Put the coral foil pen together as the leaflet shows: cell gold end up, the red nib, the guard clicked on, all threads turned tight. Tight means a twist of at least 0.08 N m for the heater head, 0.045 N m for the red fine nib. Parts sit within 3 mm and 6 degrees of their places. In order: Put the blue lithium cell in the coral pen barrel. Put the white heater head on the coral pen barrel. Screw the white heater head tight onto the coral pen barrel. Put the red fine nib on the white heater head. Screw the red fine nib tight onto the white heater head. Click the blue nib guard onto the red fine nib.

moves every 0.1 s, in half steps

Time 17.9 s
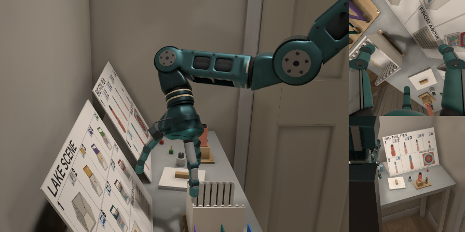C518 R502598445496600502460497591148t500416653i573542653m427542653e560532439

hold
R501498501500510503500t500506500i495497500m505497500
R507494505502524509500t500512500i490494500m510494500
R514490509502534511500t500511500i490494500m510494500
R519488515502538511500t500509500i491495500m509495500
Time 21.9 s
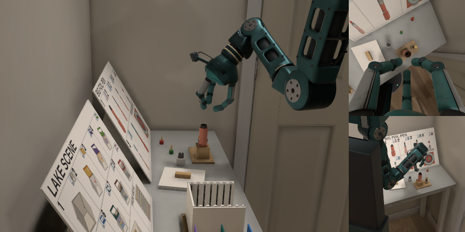C518 R528580524479593531583500556024t500479653i518510652m482510652e575551459

hold
hold
hold
hold
hold
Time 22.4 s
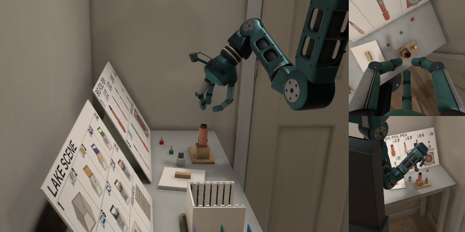C518 R528580524479593530583500556025t500479653i518510652m482510652e575551459

hold
hold
hold
hold
R497514517495504497500
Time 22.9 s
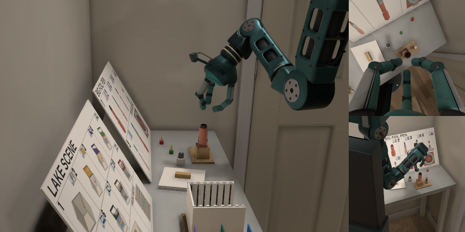C518 R527581525480593530583500556025t500479653i518510652m482510652e575551459

R495528536488510493500
R491538555478514490500
R489542563473518487500
R490544566473520487500
R491546559473520487500
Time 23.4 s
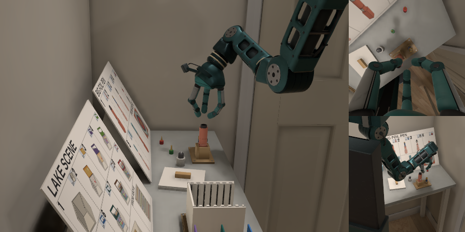C518 R525592539493599512590501543025t500479653i518510652m482510652e569546476

R494554550475518488500
R494562538480514491500
R497560521490508494500
R500550507
R501530498
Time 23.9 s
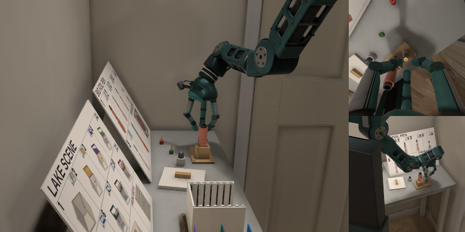C518 R524606546500600500594500535025t500479653i518510652m482510652e564538490

hold
hold
hold
R498516499499494502500
R498532499499486502500
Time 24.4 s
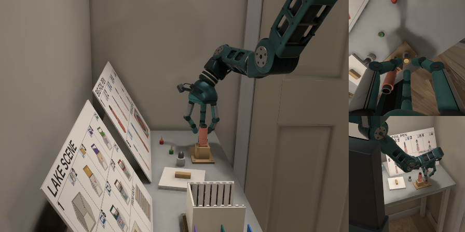C518 R524608545500600500593501538025t500479653i518510652m482510652e564538491

R498536499
R500530500
R500518500
hold
hold
hold
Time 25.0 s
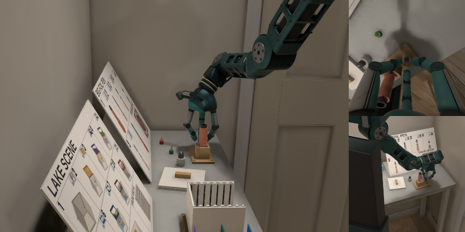C518 R524614545499600500591501541025t500479653i518510652m482510652e563536493

Rt500506500i496498500m504498500
hold
Rt500506500i496498500m504498500
Rt500506500i496498500m504498500
Rt500506500i496498500m504498500
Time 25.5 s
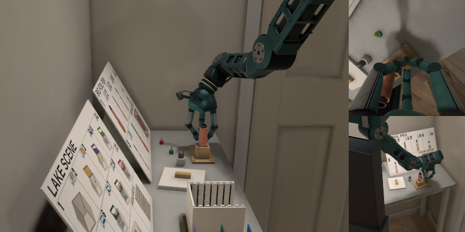C518 R524614545499600500591501541013t500487653i514508652m486508652e563536493

Rt500506500i496497500m504498500
Rt500503499i498499499m502499499
Rt500506496i493496496m507496496
Rt500509494i488493493m511493493
Rt500511494i487492492m513493492
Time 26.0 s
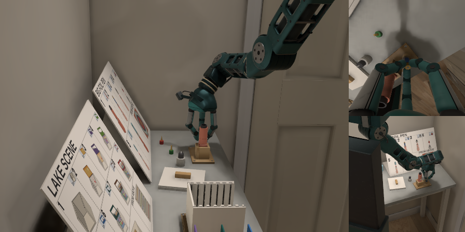C518 R524614545499600500591501541009t500489652i512507653m488507652e563536493

R500490500t500510495m512493493
R500472500
R500448500
R499428497500502500500
R500412488498506499500
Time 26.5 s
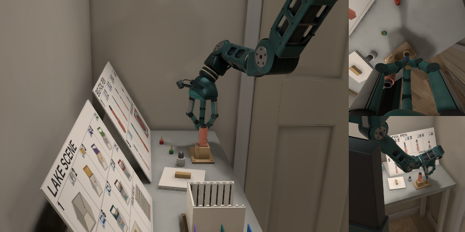C518 R524602545499600500592501540008t500490652i512507652m489507652e564538491

R500400477498510499500
R501404463498510499500
R503416451500510500500
R502442448498508499500
R502476453498506499500
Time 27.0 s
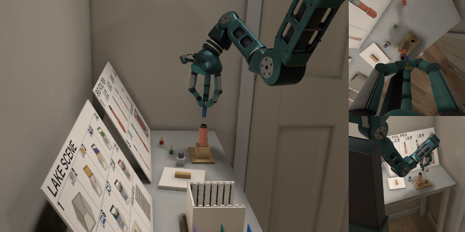C518 R525581534500600500595500532008t500490652i512507652m489507652e565543482

R500500468498504499500
hold
hold
hold
hold
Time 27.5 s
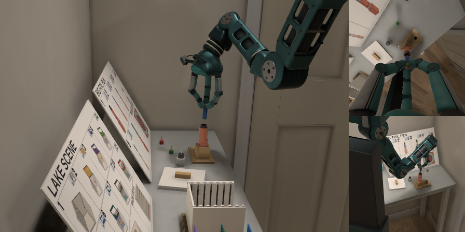C518 R525582531500600500595500531008t500490652i512507652m489507652e566545479

R500500500
R500504500
R500508500
R498510499
R498510499
R498510499
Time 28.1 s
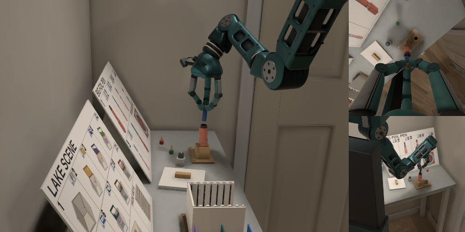C518 R525584531500600500595500531008t500490652i512507652m489507652e566545479

R500510500
R500510500
R500510500
R500510500
R501512498
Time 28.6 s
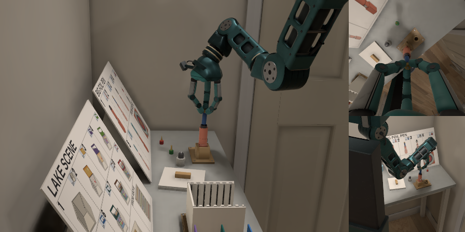C518 R525586531500600500595500531008t500490652i512507652m489507652e567545478

R501512498
R500512500
R500510500
R500510500
R500510500
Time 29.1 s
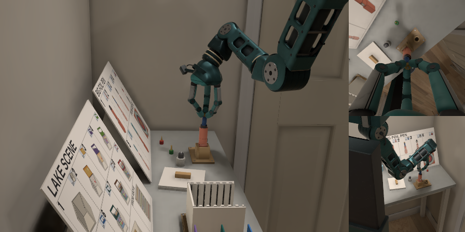C518 R525589531500600500595500531008t500490652i512507652m489507652e567545477

R500512500
R500512500
R500510500
R500510500
R500510500
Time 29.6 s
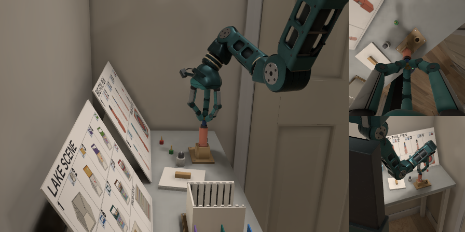C518 R525592531500600500595500531008t500490652i512507652m489507652e567546477

R500512500
R500512500
R500510500
R500508500
R500506500
